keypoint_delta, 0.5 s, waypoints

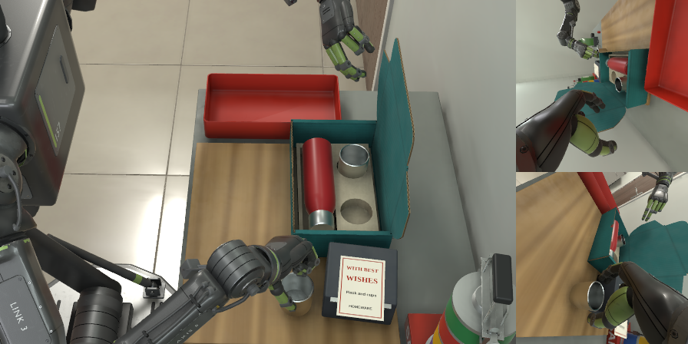R 66 1005 582, 41 90 -11, 27 0 96, 67, tips 15 6 124, 24 88 126, 6 89 126, -10 40 66, -21 40 59. L 208 895 1020, 73 63 -27, 36 -2 93, 66, tips 15 -7 125, 24 -87 125, 6 -87 126, -10 -40 66, -21 -39 59. Camera 1086, 0 77 63, 100 0 0

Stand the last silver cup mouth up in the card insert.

R500518500499500496501500505t500500500i500500500m500500500r500500500l500500499 L500500501501500503498500495t500500500i500500500m500500500r500501500l499500500
